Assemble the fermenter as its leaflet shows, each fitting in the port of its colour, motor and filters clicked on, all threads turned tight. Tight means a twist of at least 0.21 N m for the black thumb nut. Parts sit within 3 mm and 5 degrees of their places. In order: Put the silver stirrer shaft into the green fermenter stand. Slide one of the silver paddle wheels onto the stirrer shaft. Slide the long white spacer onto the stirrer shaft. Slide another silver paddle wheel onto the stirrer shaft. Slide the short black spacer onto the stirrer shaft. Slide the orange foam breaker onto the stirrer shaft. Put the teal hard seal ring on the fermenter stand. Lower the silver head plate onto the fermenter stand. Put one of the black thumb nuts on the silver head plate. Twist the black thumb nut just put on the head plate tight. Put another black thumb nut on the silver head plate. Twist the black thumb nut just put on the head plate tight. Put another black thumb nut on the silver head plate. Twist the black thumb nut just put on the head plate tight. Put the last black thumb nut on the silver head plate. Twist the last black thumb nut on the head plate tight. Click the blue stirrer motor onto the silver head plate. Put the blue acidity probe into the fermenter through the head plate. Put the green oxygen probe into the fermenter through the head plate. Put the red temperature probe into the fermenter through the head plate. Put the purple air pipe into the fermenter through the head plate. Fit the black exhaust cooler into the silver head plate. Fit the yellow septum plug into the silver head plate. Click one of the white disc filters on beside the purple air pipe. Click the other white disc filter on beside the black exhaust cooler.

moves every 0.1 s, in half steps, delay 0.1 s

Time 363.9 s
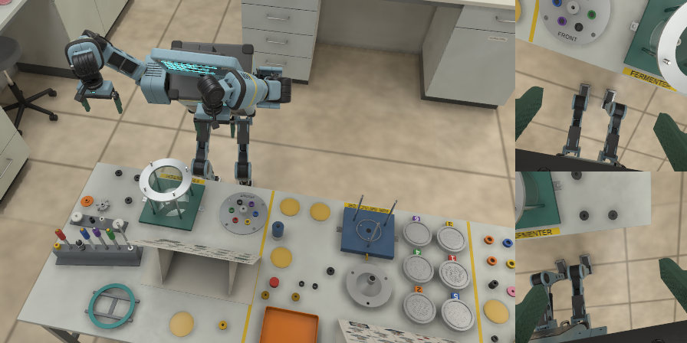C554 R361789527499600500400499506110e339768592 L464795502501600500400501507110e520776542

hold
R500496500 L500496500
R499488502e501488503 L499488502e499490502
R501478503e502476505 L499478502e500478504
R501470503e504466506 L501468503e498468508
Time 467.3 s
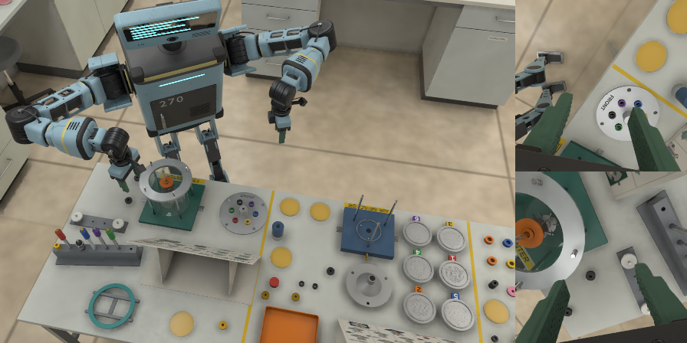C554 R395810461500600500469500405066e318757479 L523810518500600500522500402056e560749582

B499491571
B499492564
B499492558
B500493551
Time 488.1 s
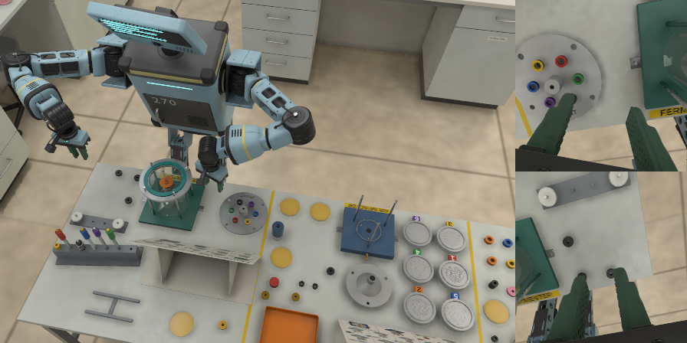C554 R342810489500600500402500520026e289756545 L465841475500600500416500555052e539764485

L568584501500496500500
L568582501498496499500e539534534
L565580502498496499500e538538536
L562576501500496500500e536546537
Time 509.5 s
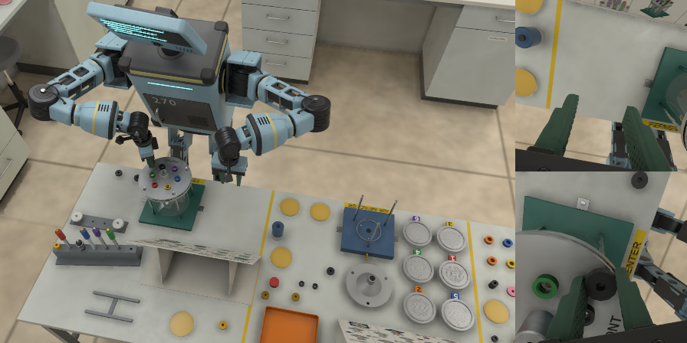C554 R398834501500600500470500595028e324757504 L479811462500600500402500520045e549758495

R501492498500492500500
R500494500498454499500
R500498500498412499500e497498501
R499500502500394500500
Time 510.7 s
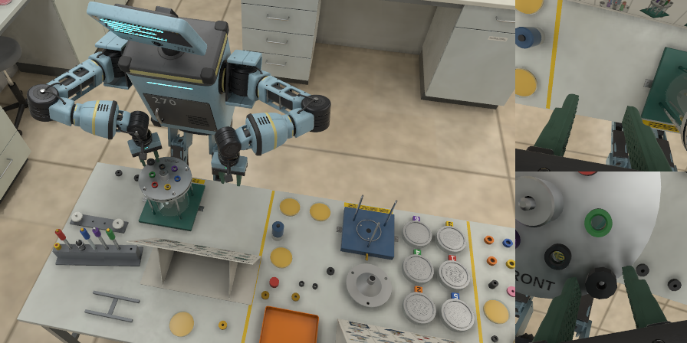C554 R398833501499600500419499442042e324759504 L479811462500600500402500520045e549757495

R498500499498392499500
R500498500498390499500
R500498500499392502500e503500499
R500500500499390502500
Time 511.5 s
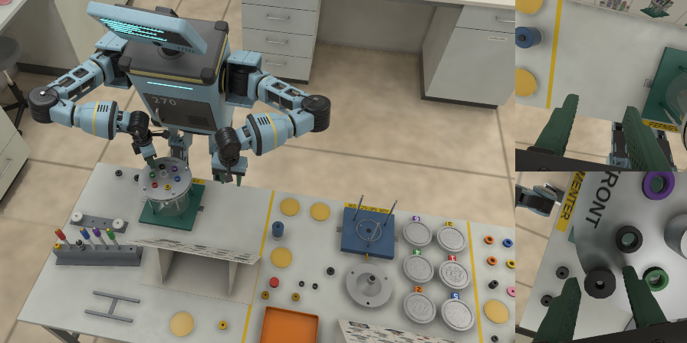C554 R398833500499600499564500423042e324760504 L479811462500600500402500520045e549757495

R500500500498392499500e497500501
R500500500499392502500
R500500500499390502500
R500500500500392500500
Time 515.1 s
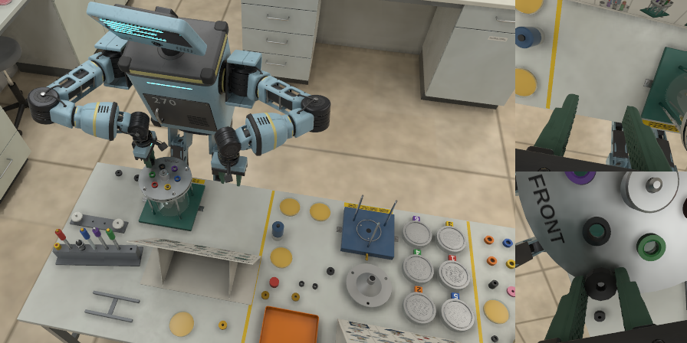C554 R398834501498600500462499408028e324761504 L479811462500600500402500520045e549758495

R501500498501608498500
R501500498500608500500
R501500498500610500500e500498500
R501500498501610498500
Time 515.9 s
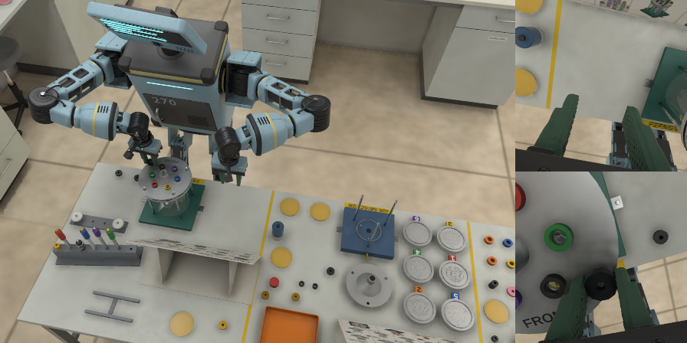C554 R398834501500600500411500545028e323761504 L479811462500600500402500520045e549758495

R501500498500610500500e500498500
R501500498500610500500
R501500498500584500500
R501500498498542499500
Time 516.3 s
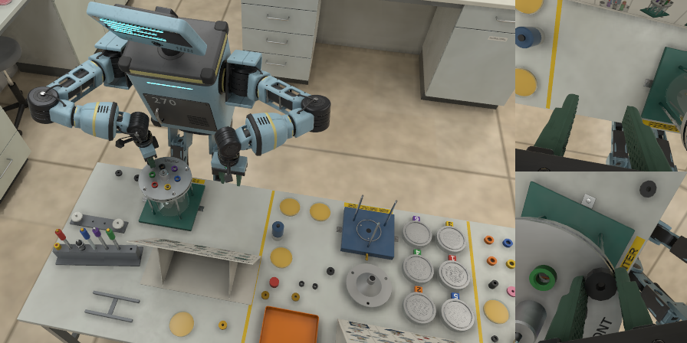C554 R398834501500600500466500594028e323761504 L479811462500600500402500520045e549758495

hold
hold
R501494498500498500514
R501490498500492500500
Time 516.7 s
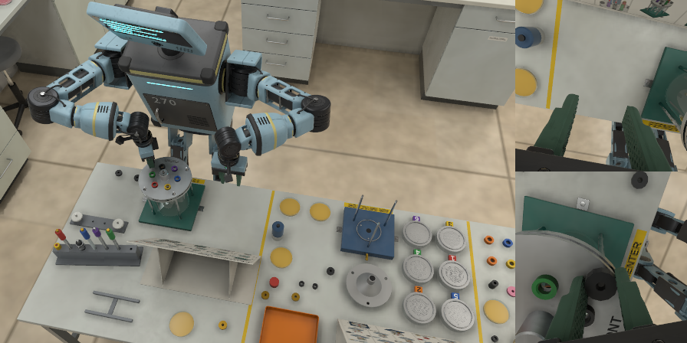C554 R398834501500600500470500596028e323761504 L479811462500600500402500520045e549758495

R500492500498454499500e498490504
R499498502500414500500e499496502
R497500501500394500500
R500502500500392500500
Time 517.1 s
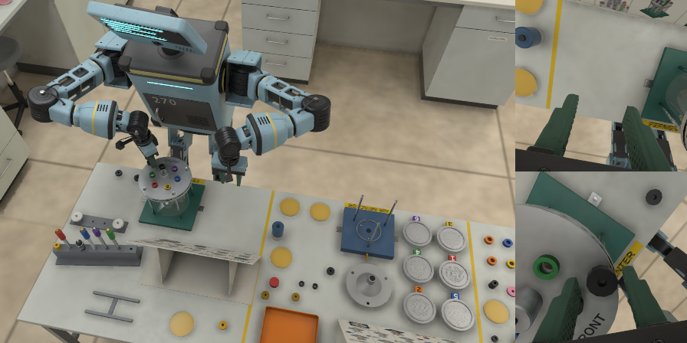C554 R398833501500600500425500566042e323760505 L479811462500600500402500520045e549757495

R500500500500392500500e501500498
R500500500500392500500
R500500500500392500500
R500500500498390499500e503500499
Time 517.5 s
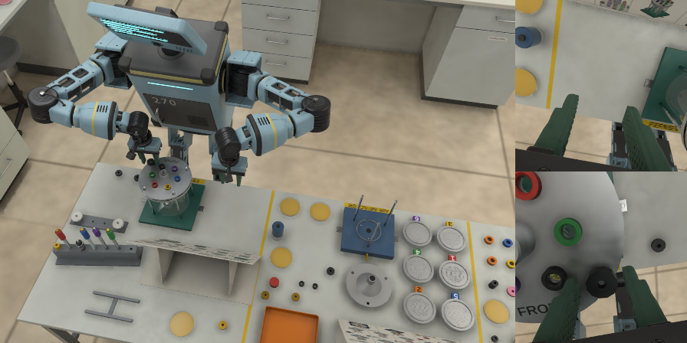C554 R398833501500600500400500501042e323760504 L479811462500600500402500520045e549758495

R500500500498392499500
R500500500499390502500
R500500500499390502500e503500499
R500500500500390500500
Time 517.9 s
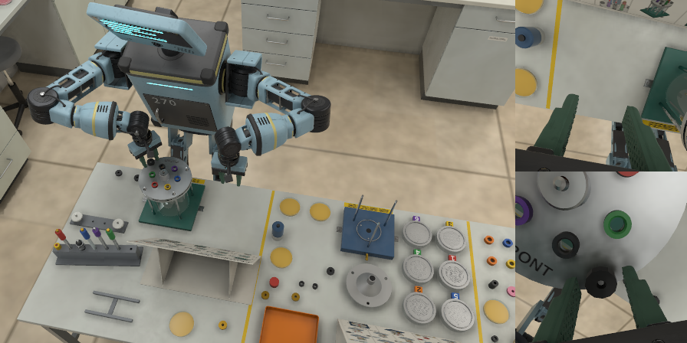C554 R398833501499600500439499420042e323761504 L479811462500600500402500520045e549758495

R500500500500392500500
R500500500500392500500e500500500
R500500500498392499500
R500500500497392501500
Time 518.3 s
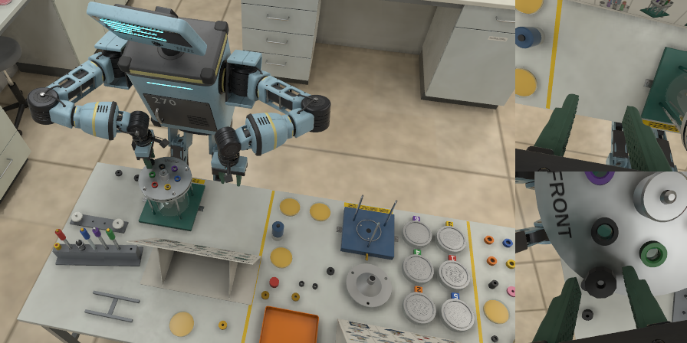C554 R398833501499600499507500400042e323761504 L479811462500600500402500520045e549758495

R500500500499392502500e501498498
R500500500500392500500
R500500500500392500500
R500500500500390500500e497498501
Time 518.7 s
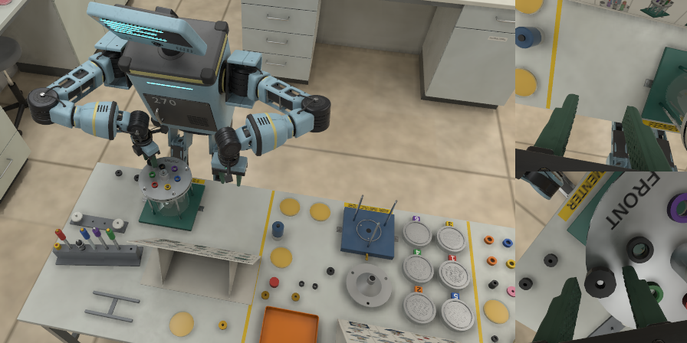C554 R398833501499600499584500445042e323762504 L479811462500600500402500520045e549758495

R500500500498390499500
R500500500498392499500
R500500500499392502500
R500500500499390502500e500496500
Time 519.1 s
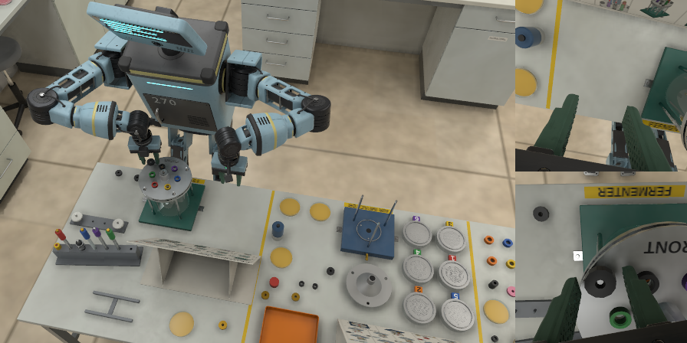C554 R398833501500600499597501524042e323762504 L479811462500600500402500520045e549758495

R500500500500392500500
R500500500500392500500
R500502500500390500500e498502499
R500502500500400500500
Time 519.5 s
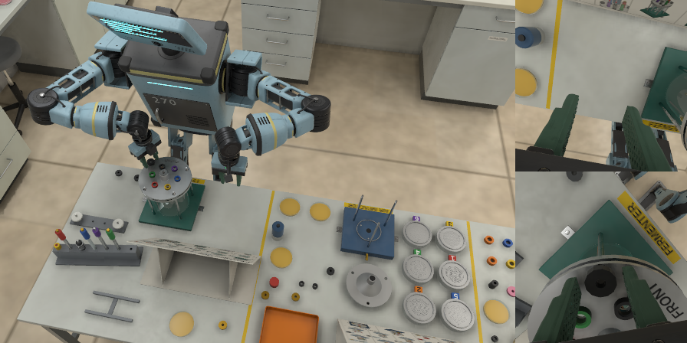C554 R398833501500600499548501588042e323762504 L479811462500600500402500520045e549758495

R500504500500438500500
R500506500500478500500
R500506500
hold
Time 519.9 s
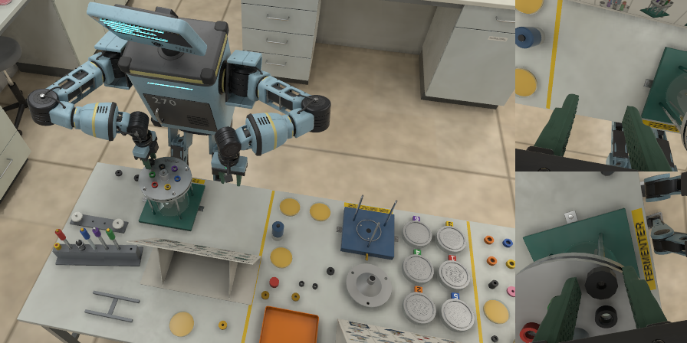C554 R398834501500600499521501598042e323763504 L479811462500600500402500520045e549758495

hold
R500500500500500500477
hold
hold
hold
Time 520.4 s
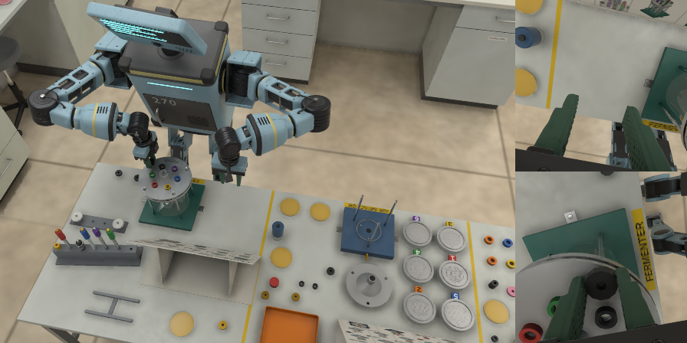C554 R398834501500600499521501598029e323763504 L479811462500600500402500520045e549758495

R498500499498508499500
R498500499500546500500
R498500499500586500500e502496501
R498502499500606500500
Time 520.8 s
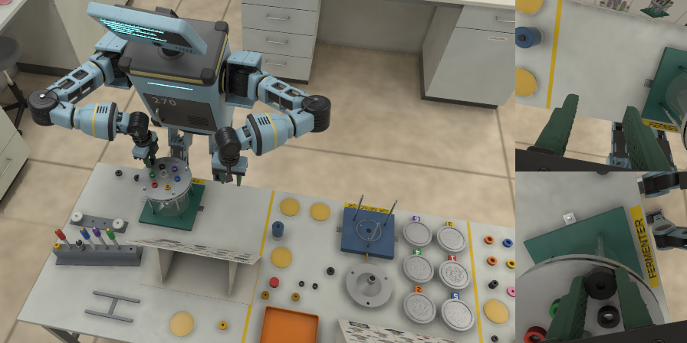C554 R398834501500600499544501590028e323763504 L479811462500600500402500520045e549758495

R500502500500608500500
R500502500500608500500e503500499
R500502500500610500500
R500502500500610500500
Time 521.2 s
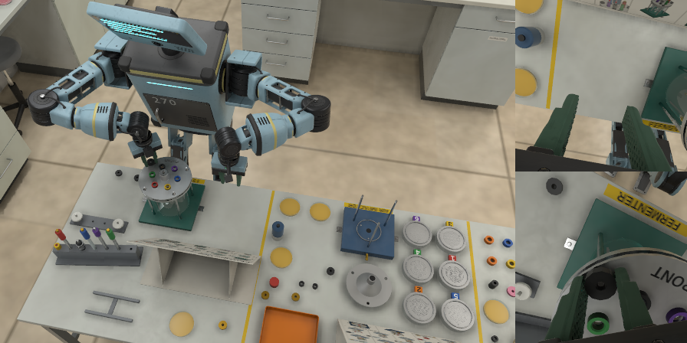C554 R398834501500600498596501530028e323763504 L479811462500600500402500520045e548757495

R500502500501608498500e501500498
R500502500501608498500
R502502501501608498500
R502502501501610498500e500500500
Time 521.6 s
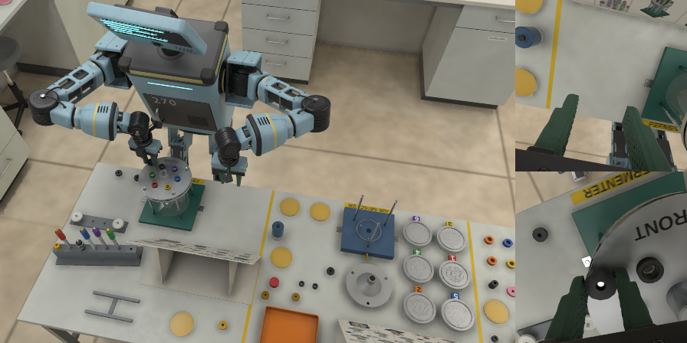C554 R398834501499600498587500450028e323763504 L479811462500600500402500520045e549758495

R502502501501608498500
R502502501501610498500
R502502501501610498500e500502500
R503502499501610498500
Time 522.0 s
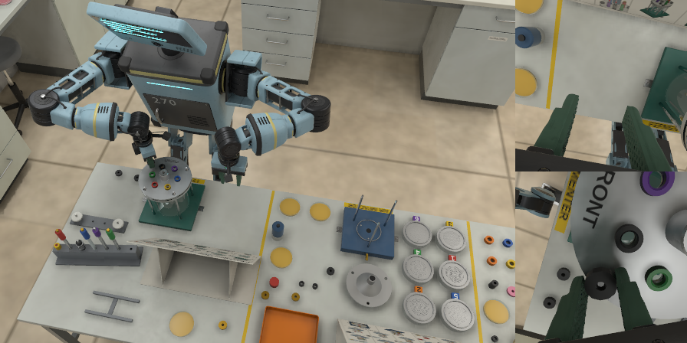C554 R397835501498600499523499403028e323763504 L479811462500600500402500520045e549758495

R503502499501610498500
R503502499501608498500e497502501
R503502499501608498500
R503502499499608497500
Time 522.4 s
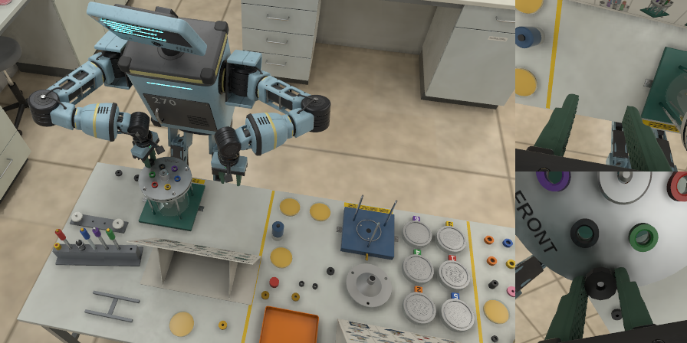C554 R398835501498600500444499417028e323763504 L479811462500600500402500520045e549758495

R503502499499610497500e497502501
R501502498501608498500
R501502498501610498500
R502502496501610498500e499500502
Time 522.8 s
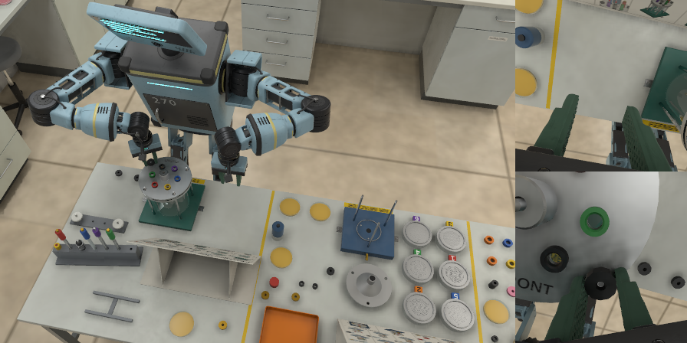C554 R398835501499600500401499484028e323764504 L479811462500600500402500520045e549758495

R502502496501610498500
R501502498501610498500
R501502498500610500500
R499502497500608500500e497498501
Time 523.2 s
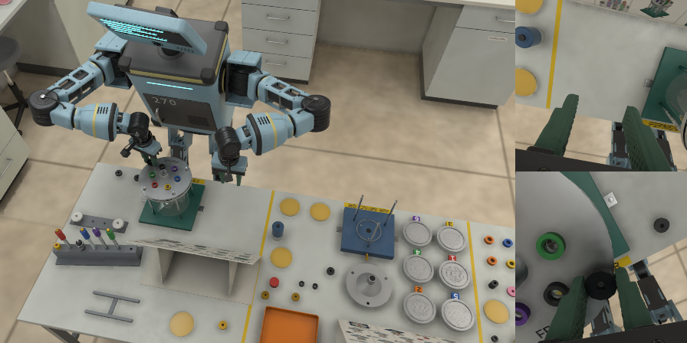C554 R398835501500600500422500562028e323764504 L479811462500600500402500520045e549758495

R499502497500602500500
R499502497500564500500
R499502497500524500500
hold
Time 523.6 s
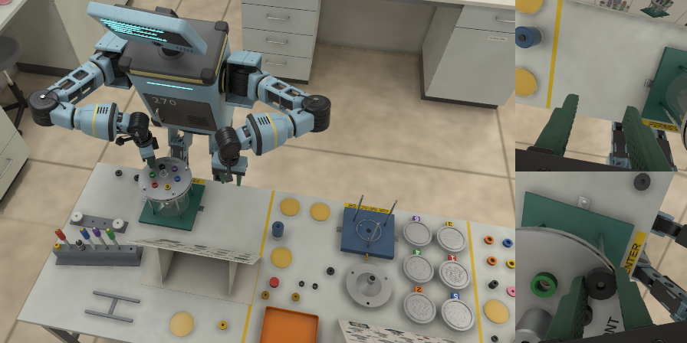C554 R398835501500600500469500595028e323764504 L479811462500600500402500520045e549758495

hold
R499496497500498500514
R498490499500492500500
R498490499498454499500
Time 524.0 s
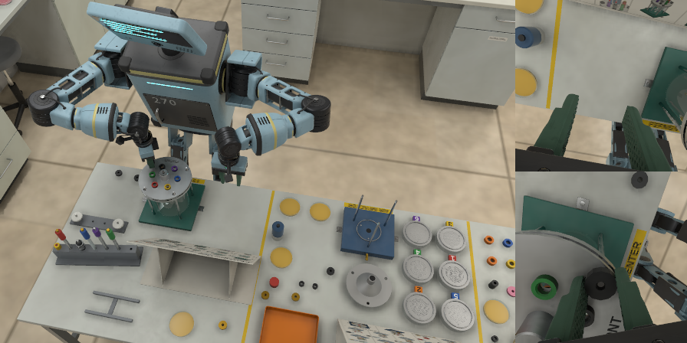C554 R398835501500600500470500595028e323764504 L479811462500600500402500520045e549758495

R500496500500412500500
R502500501500394500500e503498499
R502500501500392500500
R500500500500392500500
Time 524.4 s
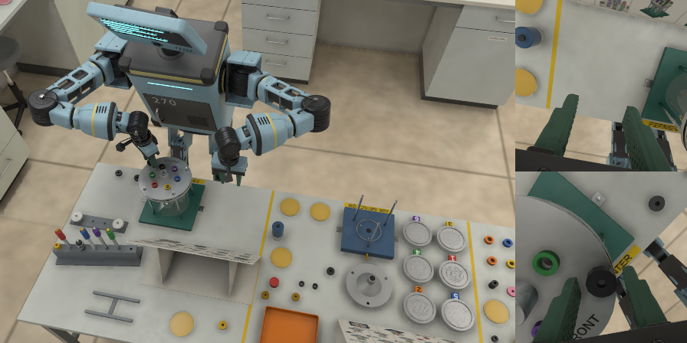C554 R398833501500600500419500558042e322763504 L479811462500600500402500520045e549758495

R500500500500390500500e503500499
R500500500500390500500
R500500500499390502500
R500500500498392499500e503498499
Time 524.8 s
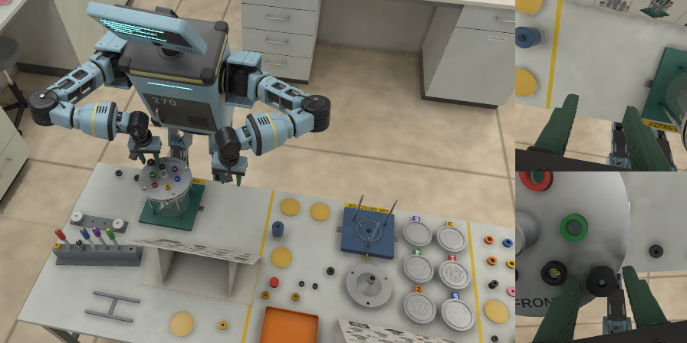C554 R398833501500600500401500490042e323764504 L479811462500600500402500520045e549758495

R498500499498392499500
R498500499499392502500
R500500500499390502500
R500500500500392500500e502498501
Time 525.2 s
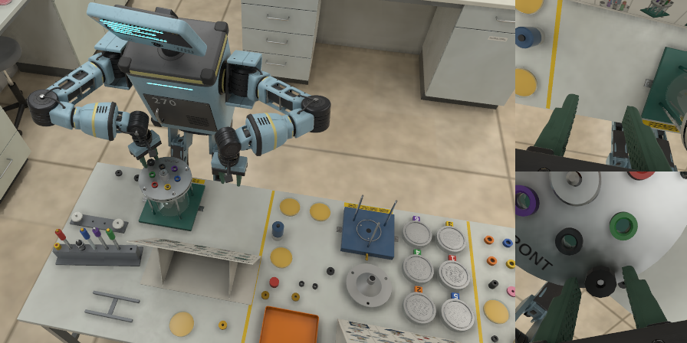C554 R398833501499600499440499420042e323764504 L479811462500600500402500520045e549758495

R500500500500392500500
R500500500500390500500
R500502500500392500500e500500500
R500500500498392499500
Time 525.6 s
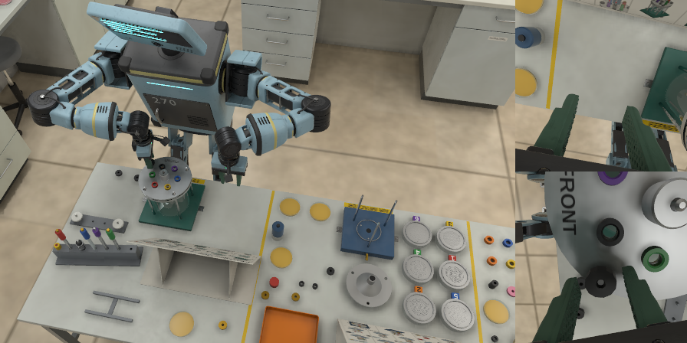C554 R398833501499600499527500404042e323764504 L479811462500600500402500520045e549758495

R500500500497390501500
R500500500499392502500
R500500500500392500500e502496501
R500500500500390500500
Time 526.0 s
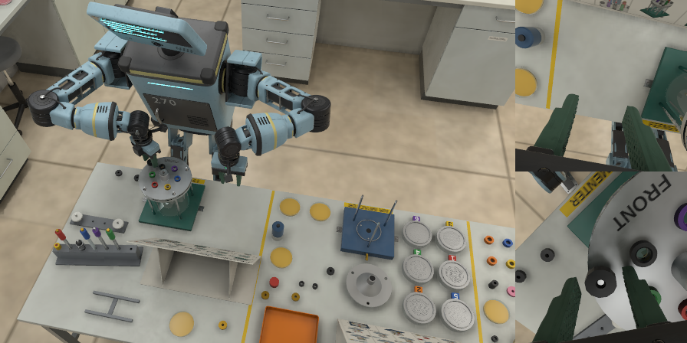C554 R398833501499600499589500454042e323764504 L479811462500600500402500520045e549758495

R500500500500390500500
R500500500500392500500
R500500500498392499500e499496502
R500500500498392499500
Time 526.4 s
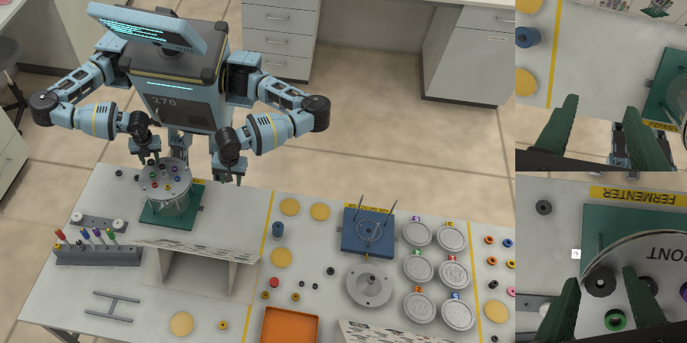C554 R398833501500600499594500534042e322764504 L479811462500600500402500520045e549758495

R500500500500390500500
R500500500500390500500
R500502500500398500500e500498500
R500506500500436500500
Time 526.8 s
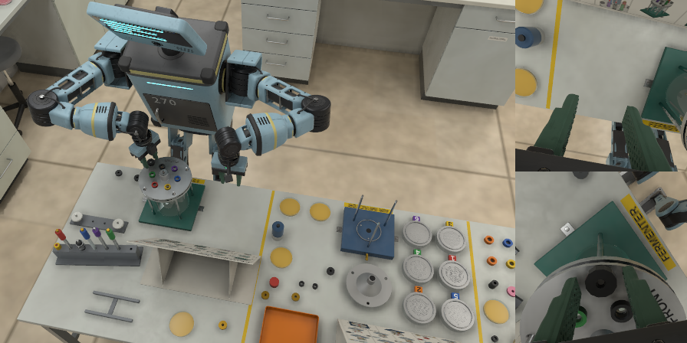C554 R398833501501600499539501592042e322764505 L479811462500600500402500520045e549758495

R500508500
R500508500
hold
hold
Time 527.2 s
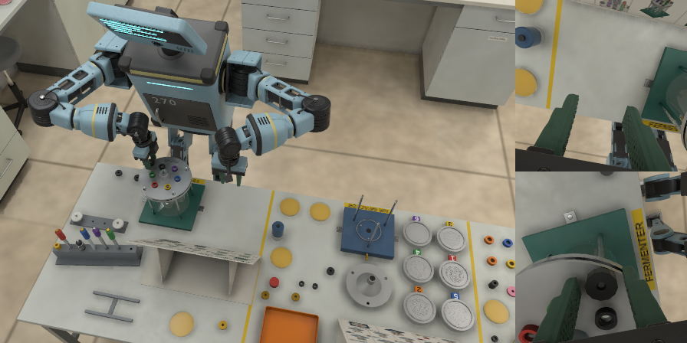C554 R398835501500600500522500598042e322765504 L479811462500600500402500520045e549758495

R500500500500500500477
hold
hold
hold
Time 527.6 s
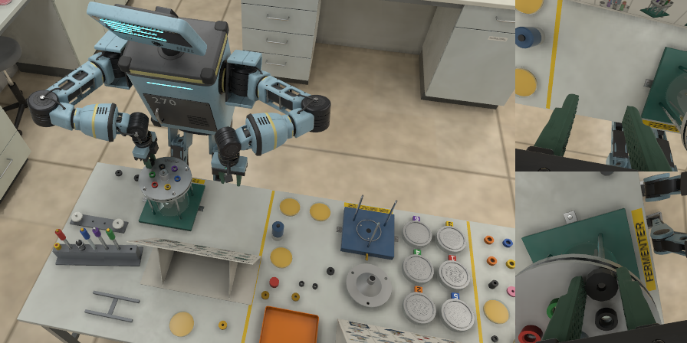C554 R398835501500600500521500598029e322765504 L479811462500600500402500520045e549758495

R501500498498508499500
R501500498500546500500
R501500498500586500500
R501500498500604500500e503498499
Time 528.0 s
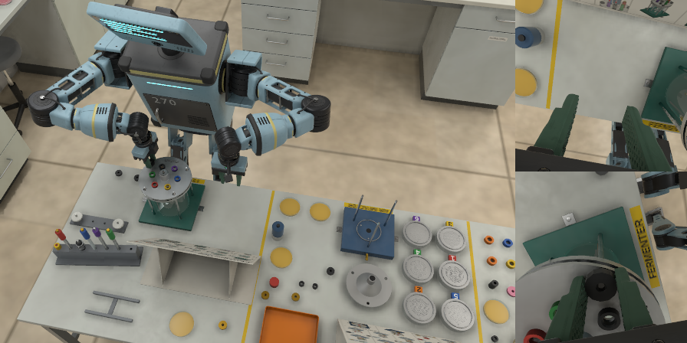C554 R398835501501600499536500593028e322765504 L479811462500600500402500520045e549758495

R500500500500610500500
R500500500500608500500
R500500500500610500500e503500499
R500500500502610501500
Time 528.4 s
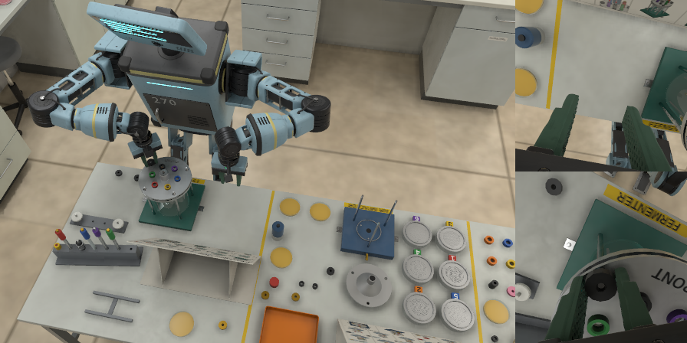C554 R398835501500600498592501539028e322765504 L479811462500600500402500520045e549758495

R500498500502610501500
R500498500500608500500e501500498
R500498500500608500500
R500498500501610498500e500498500
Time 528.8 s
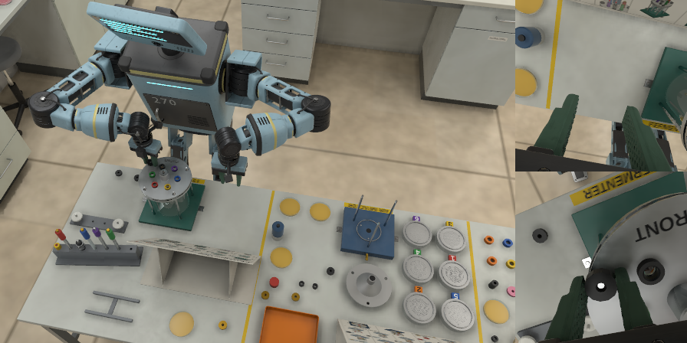C554 R398835501499600498587500450028e323766504 L479811462500600500402500520045e549758495

R500498500501608498500
R500498500501610498500
R500498500501610498500
R500498500500610500500e502498501
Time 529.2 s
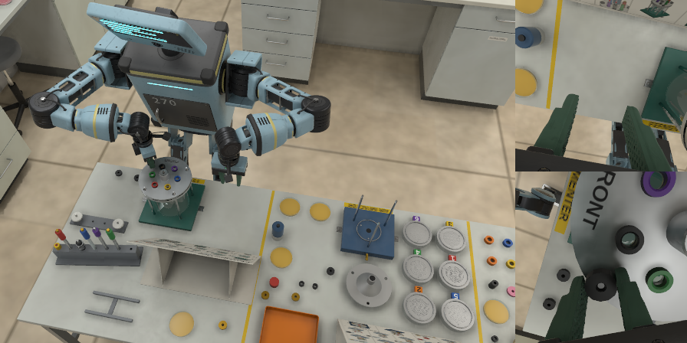C554 R398835501499600499522499402028e322767504 L479811462500600500402500520045e549758495

R500498500500608500500
R500498500501610498500
R501498498501608498500e500498500
R501498498501608498500
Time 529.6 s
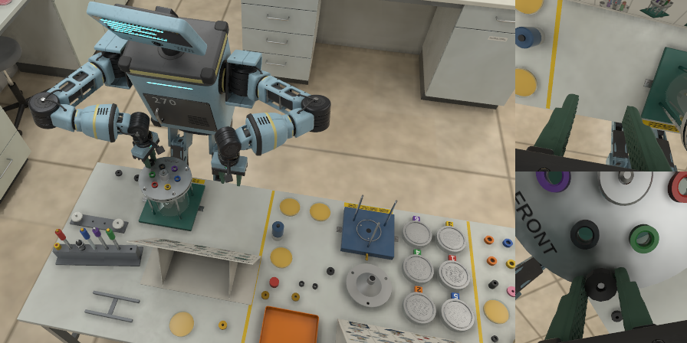C554 R398835501499600499444499417028e323766504 L479811462500600500402500520045e549758495

R501498498501610498500
R501498498501608498500
R501498498501610498500e499498502
R501498498501610498500
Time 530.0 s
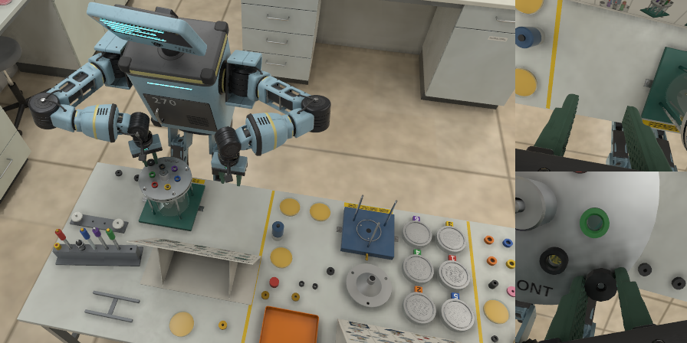C554 R398835501499600499401499485028e322767504 L479811462500600500402500520045e549758495

R501498498501608498500
R501498498501608498500e496500503
R501498498501608498500
R501498498501610498500
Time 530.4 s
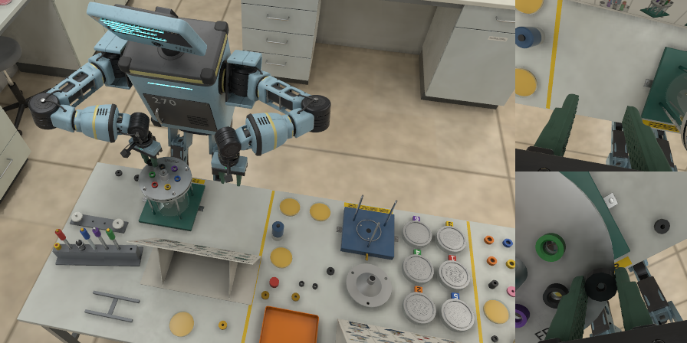C554 R398835501499600500415500553028e322767504 L479811462500600500402500520045e549758495

R501498498501602498500
R501498498500564500500e500496500
R501498498500522500500
hold
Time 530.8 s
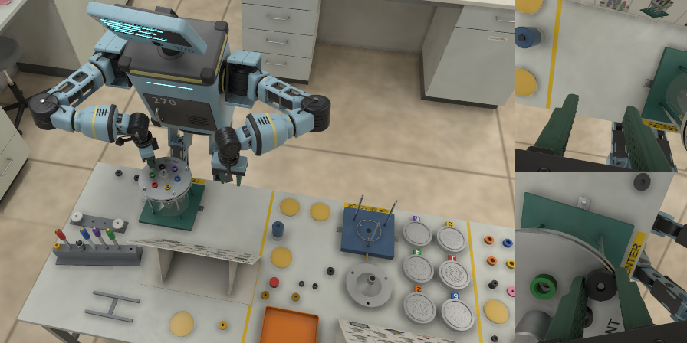C554 R398835501500600500470500595028e322768504 L479811462500600500402500520045e549757495

hold
R501492498500498500514
R501486498500492500500
R500490500500454500500
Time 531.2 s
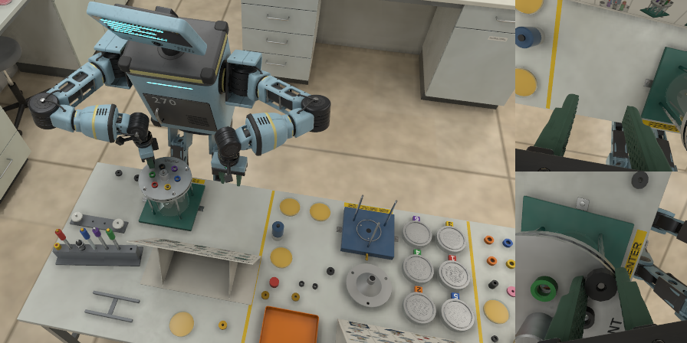C554 R398834500500600500469501595042e322767504 L479811462500600500402500520045e549757495

R499498502500412500500
R499500502500394500500e500498500
R500500500500392500500
R500500500500390500500
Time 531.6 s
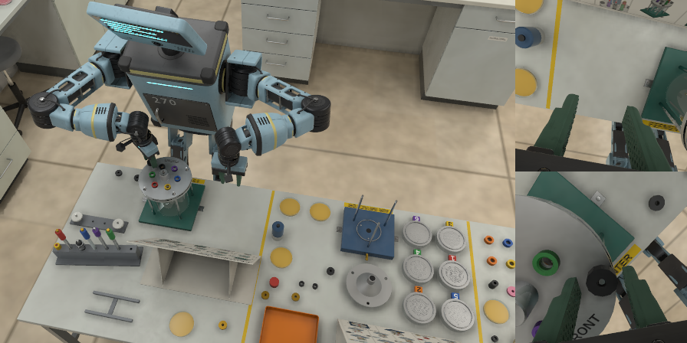C554 R398833501500600500419500559042e322767504 L479811462500600500402500520045e549757495

R500500500500390500500e501498498
R500500500498392499500
R500500500498390499500
R500500500499392502500e503496499
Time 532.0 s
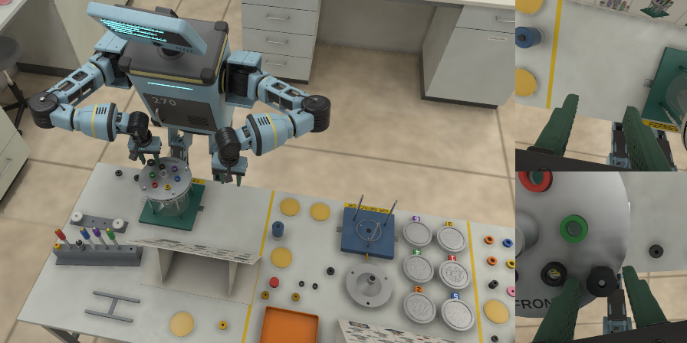C554 R398833501500600500400500490042e322767504 L479811462500600500402500520045e549758495

R500500500499392502500
R500500500500390500500
R500502500500390500500e498498499
R500500500500392500500
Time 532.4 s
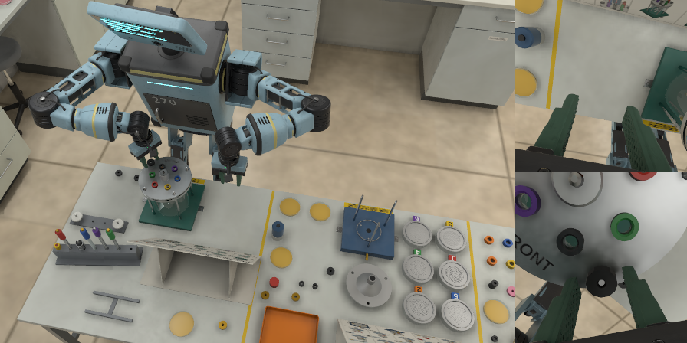C554 R398833501499600500440499420042e322767504 L479811462500600500402500520045e549757495

R500498500500392500500
R500498500498392499500
R500500500498392499500e500494500
R500500500499392502500
